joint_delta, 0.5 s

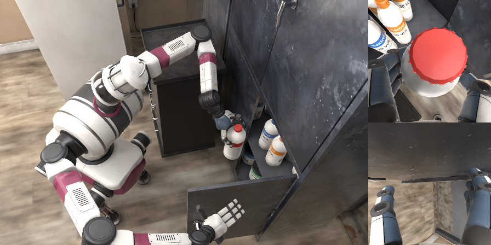R joints 132 29 64 70 -21 -45 -53, 785 -40 802, 9 79 -61, 47 51 72, 126, tips 0 -75 145, 23 74 147, 0 74 147, -23 74 147. L joints 134 74 68 131 -134 -61 161, 656 319 773, 64 0 -77, 1 -100 0, 77, tips 0 49 145, 23 -40 147, 0 -45 147, -23 -43 147. Torso joints 34. Camera 866 -467 2081, -29 47 -84, 85 53 0

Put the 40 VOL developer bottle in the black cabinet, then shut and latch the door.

R586518466559523529495500t500500500i500500500m500500500 L579523488538507482503485t500466494i500519497m500521498r500520497 T478
